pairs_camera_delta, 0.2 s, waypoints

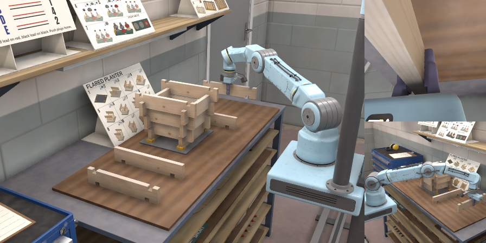R 243 -156 2188, -1 92 39, -44 35 -83, 16. Base. Camera 795, 0 -92 -39

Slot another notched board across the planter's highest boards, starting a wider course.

position x=+0 y=-46 z=-19 rotation rx=+0.0 ry=-6.5 rz=-2.7 grip=-16 | base forward=+0 left=+0 turn_left=+0.0
